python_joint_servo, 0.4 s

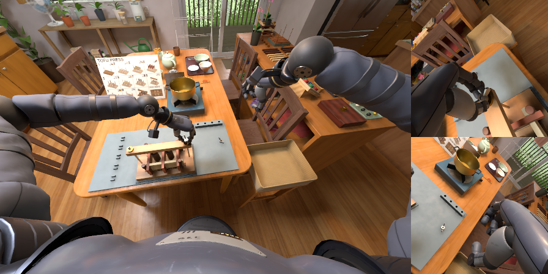R joints 90 47 -75 117 70 -76 45, 518 -119 378, 0 0 -100, 90 43 0, 22, tips 17 21 106, 17 73 108, 6 44 74, -10 40 66, -21 39 60. L joints 90 51 -109 109 100 -37 -28, 470 122 200, 1 0 -100, -23 97 0, 9, tips 15 -33 124, 24 -58 125, 6 -57 126, -10 -43 56, -22 -42 51. Torso joints 748. Base. Camera 124 6 701, 59 5 -81, 8 -100 0
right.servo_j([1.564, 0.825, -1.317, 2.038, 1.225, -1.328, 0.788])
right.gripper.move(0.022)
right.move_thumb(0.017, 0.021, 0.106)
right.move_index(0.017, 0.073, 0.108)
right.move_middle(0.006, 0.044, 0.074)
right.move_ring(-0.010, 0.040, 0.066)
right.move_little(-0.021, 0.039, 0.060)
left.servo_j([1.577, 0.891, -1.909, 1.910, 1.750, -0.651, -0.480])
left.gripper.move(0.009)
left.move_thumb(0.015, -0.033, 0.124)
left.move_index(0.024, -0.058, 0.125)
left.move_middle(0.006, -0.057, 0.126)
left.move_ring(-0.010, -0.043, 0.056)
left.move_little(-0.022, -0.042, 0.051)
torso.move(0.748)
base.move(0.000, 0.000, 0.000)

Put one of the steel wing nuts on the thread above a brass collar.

right.move_thumb(0.017, 0.021, 0.107)
right.move_index(0.016, 0.074, 0.108)
right.move_little(-0.021, 0.039, 0.059)
left.servo_j([1.579, 0.891, -1.907, 1.911, 1.751, -0.656, -0.478])
left.gripper.move(0.021)
left.move_thumb(0.015, -0.026, 0.125)
left.move_index(0.024, -0.066, 0.125)
left.move_middle(0.006, -0.066, 0.125)
left.move_ring(-0.010, -0.042, 0.057)
left.move_little(-0.022, -0.041, 0.052)
